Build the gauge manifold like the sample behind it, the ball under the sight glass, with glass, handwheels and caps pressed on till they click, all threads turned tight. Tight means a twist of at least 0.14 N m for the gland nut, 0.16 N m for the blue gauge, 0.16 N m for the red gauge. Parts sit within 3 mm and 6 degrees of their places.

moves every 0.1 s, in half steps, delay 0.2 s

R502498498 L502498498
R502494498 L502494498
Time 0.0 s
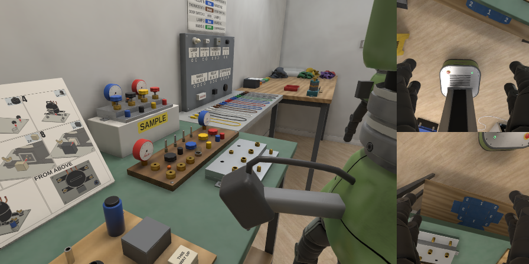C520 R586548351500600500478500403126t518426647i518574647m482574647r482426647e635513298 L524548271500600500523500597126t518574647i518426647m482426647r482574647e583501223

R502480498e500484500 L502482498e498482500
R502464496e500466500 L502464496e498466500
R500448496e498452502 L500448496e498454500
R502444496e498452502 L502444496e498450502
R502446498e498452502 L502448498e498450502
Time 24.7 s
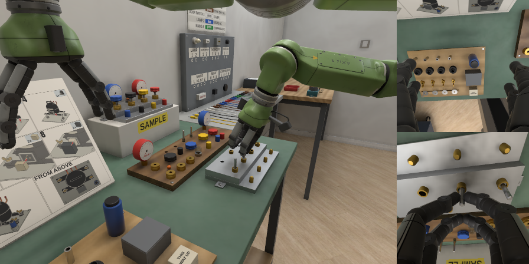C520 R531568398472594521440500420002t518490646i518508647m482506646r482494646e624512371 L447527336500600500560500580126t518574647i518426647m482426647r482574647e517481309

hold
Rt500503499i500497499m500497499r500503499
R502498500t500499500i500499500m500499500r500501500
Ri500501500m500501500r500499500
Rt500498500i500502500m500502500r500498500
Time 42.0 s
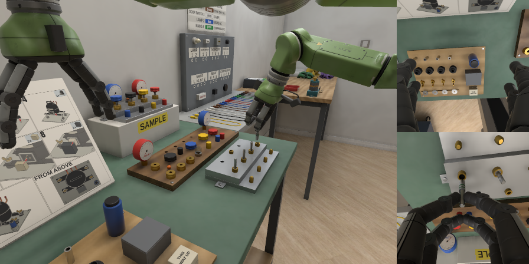C520 R547559425472594521440500420001t518491646i518508646m482505646r482495645e625511365 L447527336500600500560500580126t518574647i518426647m482426647r482574647e517480309

hold
R504504498
R502510498
R502512498
R502510498
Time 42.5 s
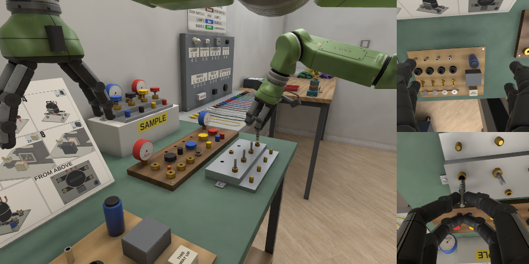C520 R547560425472594521440500420001t518491646i518508646m482505646r482495645e625511365 L447527336500600500560500580126t518574647i518426647m482426647r482574647e517480309

R502510500
R502508500
hold
hold
R502500498
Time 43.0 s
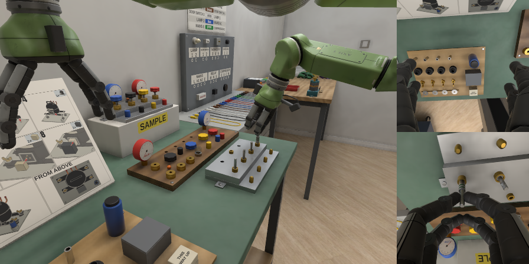C520 R547563425472594521440500420001t518491646i518508646m482505646r482495645e625511364 L447527336500600500560500580126t518574647i518426647m482426647r482574647e517480309

hold
hold
R502506500
R502514500
R502518498
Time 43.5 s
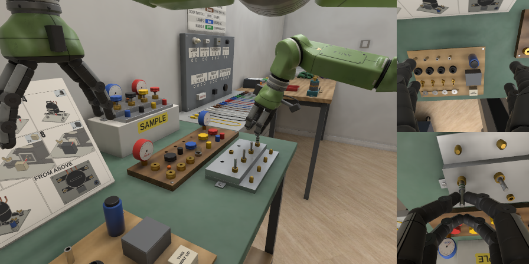C520 R547563425472594521440500420001t518491646i518508646m482505646r482495645e625511364 L447527336500600500560500580126t518574647i518426647m482426647r482574647e517480309

R502518498
R502518498
R502516500
R502510500
R502504500
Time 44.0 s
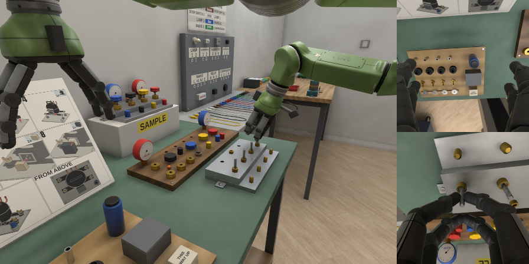C520 R547568425472594521440500420001t518491646i518508646m482505646r482495645e625512364 L447527336500600500560500580126t518574647i518426647m482426647r482574647e517480309

hold
hold
R502498498t500506498i500492497m500493497r500507497
Rt501500500i500499500m500499500r500501500
Rt500499500i500501500m500501500r500499500
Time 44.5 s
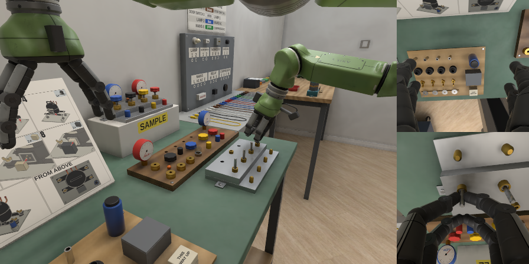C520 R547569425472594521440500420001t518491646i518508646m482506646r482495645e625512364 L447527336500600500560500580126t518574647i518426647m482426647r482574647e517480309

Rt500499500i500501500m500501500r500499500
Rt500498499i500502499m500502499r500498499
Rt500497499i500503499m500502499r500497499
Rt500493499i500508499m500509500r500491500
Rt500495500i500507500m500509501r500491501
hold
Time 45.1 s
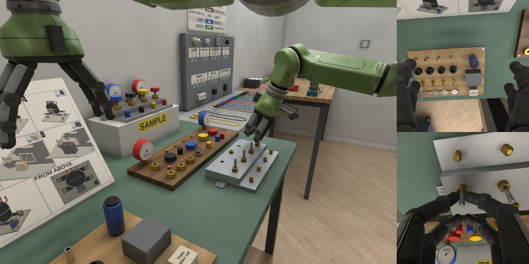C520 R547569425472594521440500420007t519487646i518511646m482508645r482492645e625512364 L447527336500600500560500580126t518574647i518426647m482426647r482574647e517480309

R502490500t500497501i500504501m500506501r500494501
R502468500t500492501i500508501m500509501r500491501
R500446498i500507500m500508500
R496426496498496498500r500495500
R483424485498484496500
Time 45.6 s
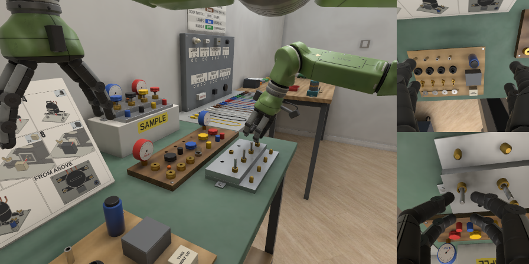C520 R547566425472594521440500420024t519479647i518520647m482520647r482480647e625512364 L447527336500600500560500580126t518574647i518426647m482426647r482574647e517480309

R456442469496462494500
R433472452495442492500
R419500445495428488500
R416520441497424488500
R414528439499424488500
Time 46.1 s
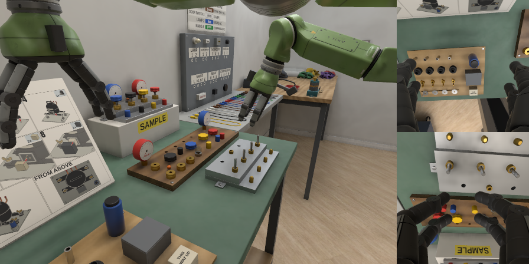C520 R539552419472595512461500408034t519475647i518525646m482525646r482475647e619509370 L447527336500600500560500580126t518574647i518426647m482426647r482574647e517480309

R414528437499424488500
R414528435501422488500
R414528437503422488500
R412530436505424488500
R412528434507424490500
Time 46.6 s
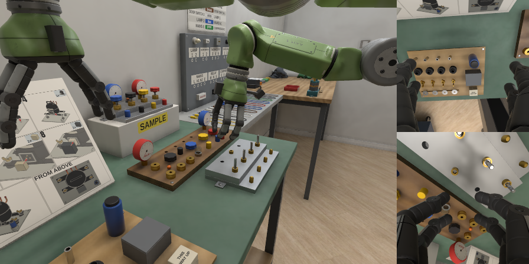C520 R517558403482598495527500404034t519475647i518525646m482525646r482475647e600507378 L447527336500600500560500580126t518574647i518426647m482426647r482574647e517480309

R414530435508424493500
R414530435508424495500
R416528437510424495500
R423528443510432497500
R441528454508446498500
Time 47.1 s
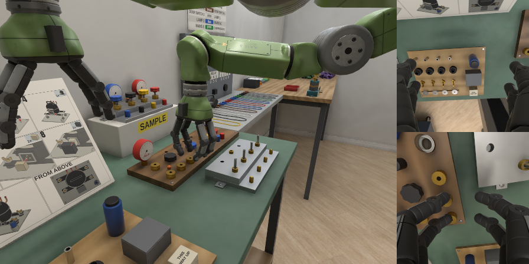C520 R495566386497600494581499441034t519475647i518525646m482525646r482475647e574501379 L446527336500600500560500580126t518574647i518426647m482426647r482574647e517480308

R462522470506464500500
R483512487504482502500
hold
hold
hold
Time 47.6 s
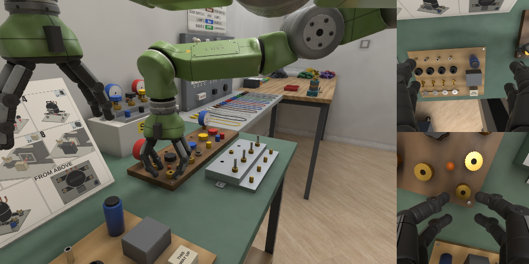C520 R481572376501600500598499479034t519475647i518525646m482525646r482475647e557494374 L446527336500600500560500580126t518574647i518426647m482426647r482574647e517480308

hold
hold
hold
R504500500
hold
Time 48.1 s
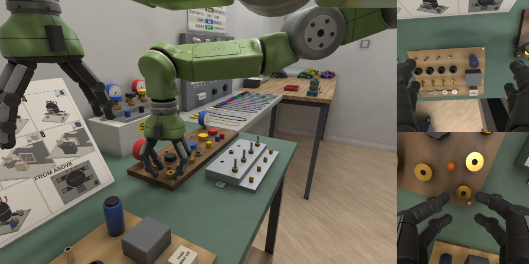C520 R481572376500600500598500479034t519475647i518525646m482525646r482475647e557494374 L447527336500600500560500580126t518574647i518426647m482426647r482574647e517480308

hold
hold
R504506500500496500500
R506514500500494500500
R506518500
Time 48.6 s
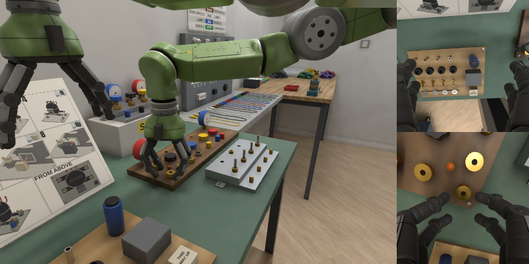C520 R482572376500600500598500480034t519475647i518525646m482525646r482475647e558494374 L447527336500600500560500580126t518574647i518426647m482426647r482574647e517480308

R506516500500498502500t500504500i500498500m500498500r500503500
R504510500t500509499i500492500m500492500r500508500
R504506500t500513499i500488500m500489500r500512500
Rt500505500i500489500m500489500r500510500
Rt500499500i500501500m500495500r500505500
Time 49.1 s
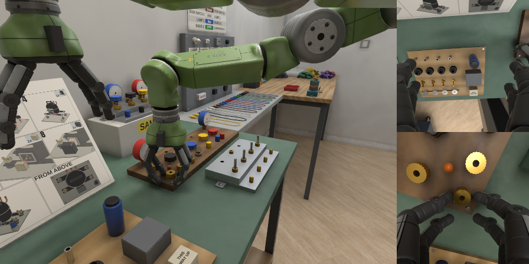C520 R482576376500600500598500482024t519481647i518521647m482521646r482480647e558495374 L446527336500600500560500580126t518574647i518426647m482426647r482574647e517480308

Rt500503499i500497499m500499500
Rt500509497i500491497m500495498r500506497
Rt500513496i500485495m500489495r500512495
Rt500514494i500480492m500486493r500515493
Rt500513495m500490495r500510495
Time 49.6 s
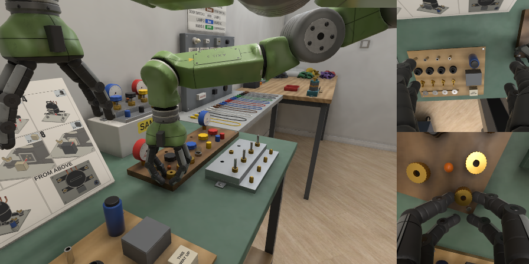C520 R482577376500600500598500482020t519483647i518520647m482511645r482490645e558495374 L446527336500600500560500580126t518574647i518426647m482426647r482574647e517480308

hold
R504496500498498500500i500480493
R512480501498494500500r500507497
R524462501500486500500
R552456505500466500500
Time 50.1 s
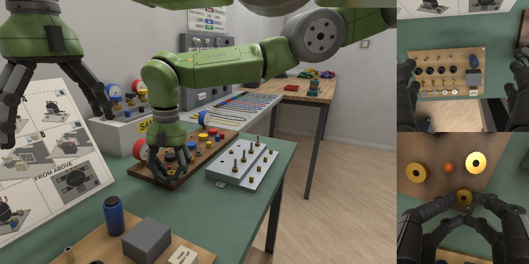C520 R482576376500600500599500483019t519484647i518519647m482507643r482495643e558495374 L446527336500600500560500580126t518574647i518426647m482426647r482574647e517480308

R578458505500446500500
R598466506500434500500
R604470508500428500500
R606474509502426498500
R604476508502426498500
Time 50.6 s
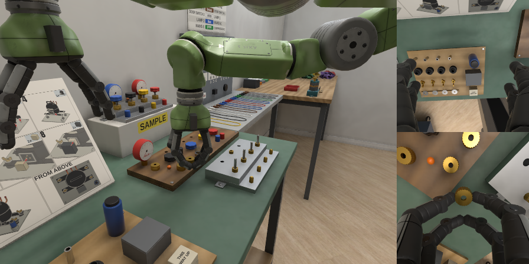C520 R499566377499600499597501523019t519484647i518519647m482507643r482495643e574499374 L447527336500600500560500580126t518574647i518426647m482426647r482574647e517480308

R602480506500428498500
R598484506500432498500
R578498505500446496500
R556510505500462498500
R528510504500480498500
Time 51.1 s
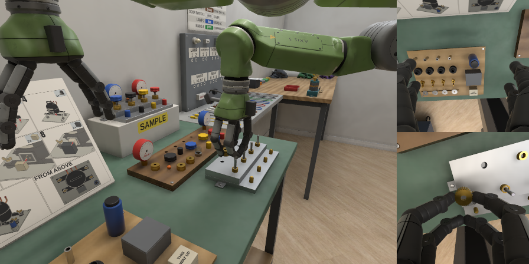C520 R523561379499600500566501575019t519484647i518519647m482507643r482495643e599500374 L447527336500600500560500580126t518574647i518426647m482426647r482574647e517480309

R512504501
hold
hold
R504506498
R506514496
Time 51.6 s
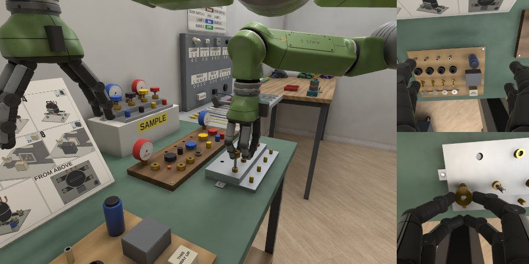C520 R528563380500600500556500583019t519484647i518519647m482507643r482495643e605499373 L446527336500600500560500580126t518574647i518426647m482426647r482574647e517480309

R506518496
R504518498
R500514500
R502512500
R502508500
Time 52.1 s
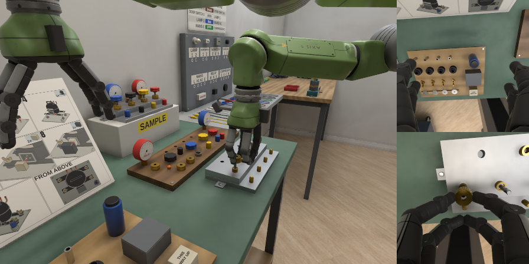C520 R529567379500600500556500583019t519484647i518519647m482507643r482495643e606501373 L447527336500600500560500580126t518574647i518426647m482426647r482574647e517480309

hold
hold
hold
R502508498
R502518498
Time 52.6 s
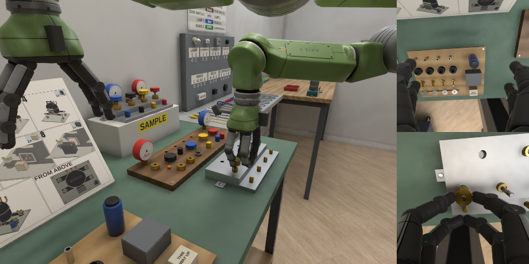C520 R529568379500600500556500583019t519484647i518519647m482507643r482495643e606501373 L447527336500600500560500580126t518574647i518426647m482426647r482574647e517480309

R504522500
R502520500500504502500
R498512498500526502500
R494506494500556500500
R491502491500588500500
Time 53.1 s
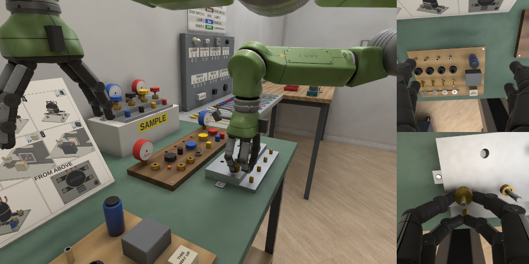C520 R529573379500600500558500581019t519484647i518519647m482507643r482495643e606503373 L446527336500600500560500580126t518574647i518426647m482426647r482574647e517480309

R487502491500610500500
R484502495500620500500
R482502499500622500500
R484502503498622500500
R486500507498622500500
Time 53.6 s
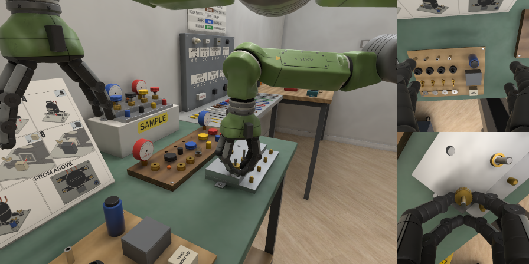C520 R525573378500600500600500510019t518484647i518519647m482507643r482495643e603506373 L447527336500600500560500580126t518574647i518426647m482426647r482574647e517480309

R487502511498622500500
R489502513500622500500
R493502516500622500500
R497500518500622500500
R501500520498622500500
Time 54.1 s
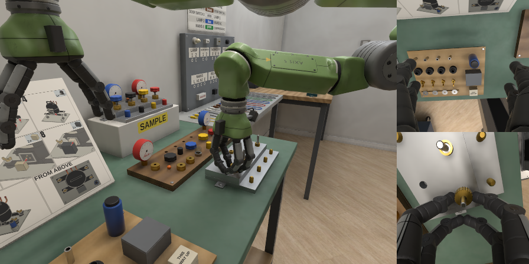C520 R521573380500600500557500418019t518484647i518519647m482507643r482495643e598509374 L446527336500600500560500580126t518574647i518426647m482426647r482574647e517480309

R505502520500620500500
R509502519500620500500
R513500517500620500500
R517500515500622500500
R519502511500622500500
